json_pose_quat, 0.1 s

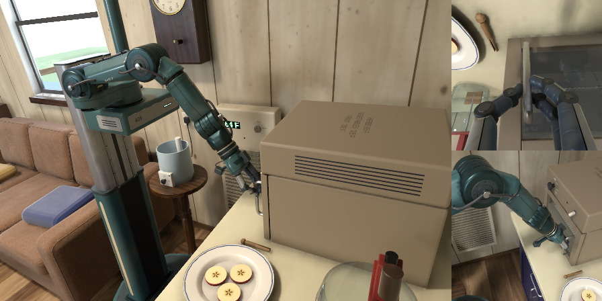R 588 -69 1045, 58 0 -82, 1 100 0, 0, tips 0 -8 122, 10 9 123, -10 0 120. Camera 899 -704 1526, -48 76 -44, 87 49 -10
{"arm": {"position": [0.588, -0.069, 1.045], "rotation": [0.303, 0.003, 0.953, -0.001], "gripper": 0.000, "thumb": [0.000, -0.008, 0.122], "index": [0.010, 0.009, 0.123], "middle": [-0.010, 0.000, 0.120]}}

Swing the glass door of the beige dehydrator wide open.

{"arm": {"position": [0.573, -0.066, 1.045], "rotation": [0.302, 0.022, 0.953, -0.006], "thumb": [0.000, 0.005, 0.116], "index": [0.010, -0.005, 0.117], "middle": [-0.010, -0.002, 0.119]}}
